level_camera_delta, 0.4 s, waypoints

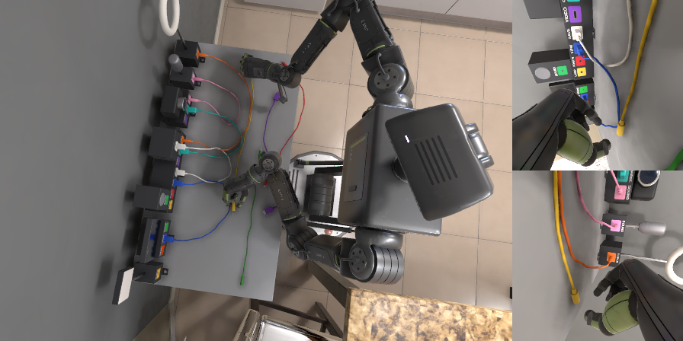R -21 1089 578, -20 59 78, -98 -5 -21, 13, tips 15 27 125, 15 66 125, 6 44 74, -10 40 66, -22 39 59. L -77 1087 32, -14 59 -80, 99 4 -14, 13, tips 15 -27 124, 15 -67 125, 6 -43 74, -10 -40 66, -22 -40 59. Base. Camera 1131, 0 99 14, 100 -1 0

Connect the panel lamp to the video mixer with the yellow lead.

R500502499500500500499t500502499i500498499m500500500r500500500l500500500 L500503500500500500501t500500500i500501500m500500500r500500500l500500500
